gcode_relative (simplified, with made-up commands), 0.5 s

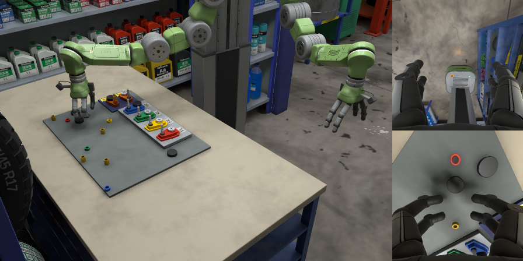R -12 -720 44, 1 2 -100, -85 53 1, 47, tips 18 -32 131, 18 31 131, -18 31 131, -18 -32 131. L 601 56 76, 0 0 -100, 0 -100 0, 126, tips 18 74 147, 18 -74 147, -18 -74 147, -18 74 147. Base. Camera 1335 -1005 826, -72 42 -55, 51 86 -1

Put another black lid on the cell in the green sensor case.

T1 G91 G1 X-2.2 Y-9.2 Z-7.0 A0.1 B0.1 C-1.1 S47.4
T2 G91 G1 X0.1 Y0.6 Z-0.1
